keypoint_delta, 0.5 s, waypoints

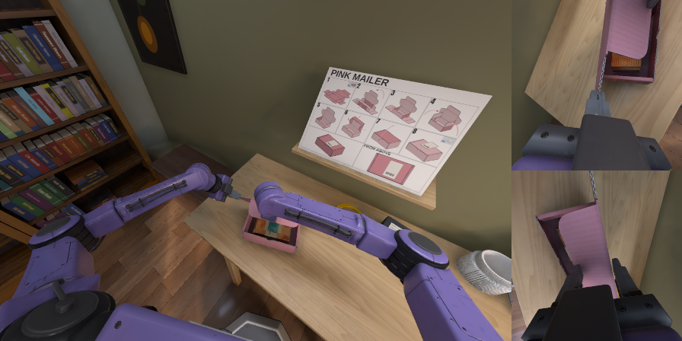R 68 577 357, 14 91 39, 31 -41 85, 56. L -81 602 442, 54 81 21, -30 42 -86, 2. Base. Camera 768, 0 71 70, 100 0 0

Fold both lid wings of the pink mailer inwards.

R602442477498492514486511480 L505496513496503491494509484 B500500500
